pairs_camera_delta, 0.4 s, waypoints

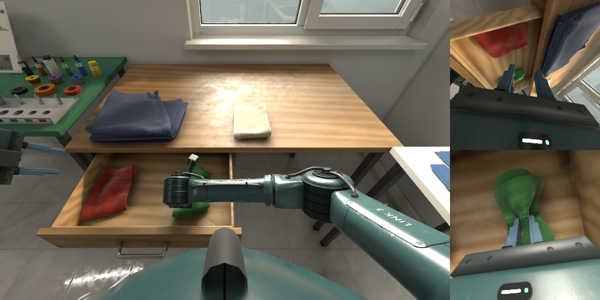R -103 135 633, 0 21 98, 100 0 0, 17. L -425 27 486, 41 16 90, 18 -98 9, 41. Base. Head 0 46. Camera 1228, 0 -70 -72

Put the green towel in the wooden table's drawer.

R: position x=+24 y=+7 z=-4 rotation rx=-0.4 ry=+0.3 rz=+0.1 grip=-7 | L: position x=+0 y=+0 z=+0 | base forward=+0 left=+0 turn_left=+0.0
